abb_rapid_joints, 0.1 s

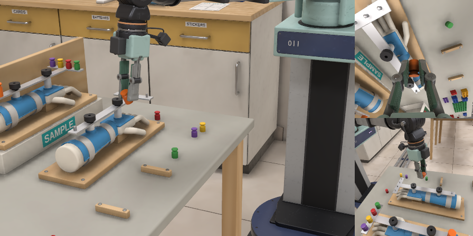R joints 26 93 113 113 1 -85 -4, 698 -308 128, 14 -4 -99, 36 93 1, 19. Torso joints 615. Camera 1678 291 516, -84 -41 -37, -43 90 -2
MoveAbsJ [25.9,93.5,112.9,112.9,1.2,-85.2,-4.4], vmax, fine, tool0;
g_MoveTo 18.9;
Set_torso [615.2];

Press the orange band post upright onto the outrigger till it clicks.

MoveAbsJ [28.3,92.4,118.7,118.7,11.4,-69.5,-27.5], vmax, fine, tool0;
g_MoveTo 0.3;
